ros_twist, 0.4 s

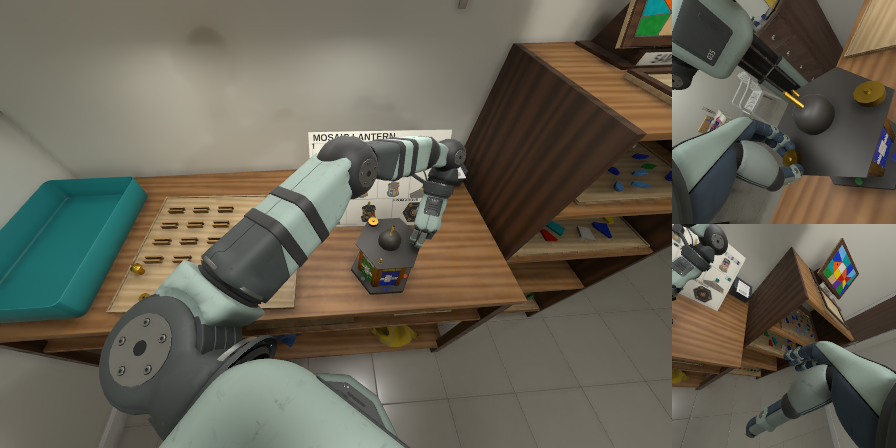R 405 -254 421, 1 0 -100, 100 0 1, 81, tips 13 -10 103, 18 89 104, 3 90 105, -11 90 102. L 523 65 166, 0 -1 -100, 97 25 0, 18, tips 13 -24 104, 20 -53 105, 5 -55 105, -9 -36 47. Base. Head 33 53. Camera 118 39 684, 50 33 -80, 55 -84 0

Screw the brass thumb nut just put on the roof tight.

right_twist: {linear: {x: -0.001, y: -0.001, z: 0.000}, angular: {x: 0.00, y: 0.00, z: 0.00}}
right_gripper: {position: 0.081}
right_thumb: {thumb_x: 0.000, thumb_y: 0.000, thumb_z: 0.000}
right_index: {index_x: 0.000, index_y: 0.000, index_z: 0.000}
right_middle: {middle_x: 0.000, middle_y: 0.000, middle_z: 0.000}
right_ring: {ring_x: 0.000, ring_y: 0.000, ring_z: 0.000}
left_twist: {linear: {x: 0.004, y: -0.002, z: 0.000}, angular: {x: -0.01, y: 0.00, z: -1.99}}
left_gripper: {position: 0.003}
left_thumb: {thumb_x: 0.000, thumb_y: 0.000, thumb_z: 0.000}
left_index: {index_x: 0.000, index_y: 0.000, index_z: 0.000}
left_middle: {middle_x: 0.000, middle_y: 0.000, middle_z: 0.000}
left_ring: {ring_x: 0.000, ring_y: 0.000, ring_z: 0.000}
cmd_vel: {linear: {x: 0.000, y: 0.000}, angular: {z: 0.000}}
head: {pan: 0.00, tilt: 0.00}
